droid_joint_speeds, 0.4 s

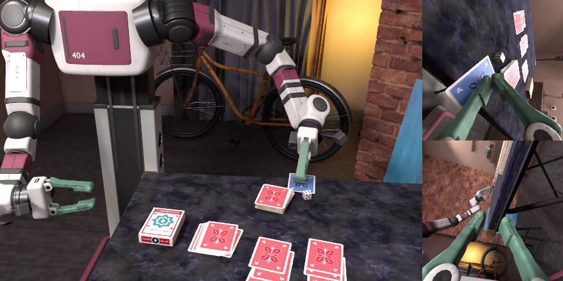R joints 22 -2 40 -92 92 -28, 387 48 8, -18 98 0, 0 0 -100, 26. L joints -43 63 81 -9 34 -31, 277 533 19, 81 -21 -54, 52 -14 84, 0. Torso joints 713. Camera 1128 399 481, -91 -9 -40, -9 100 0

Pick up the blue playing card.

[0.00, 0.00, -0.01, 0.00, 0.00, -0.01, 0.74, 0.84, -0.02, -1.32, -0.88, 1.41, 0.17, 1.00, 0.001]
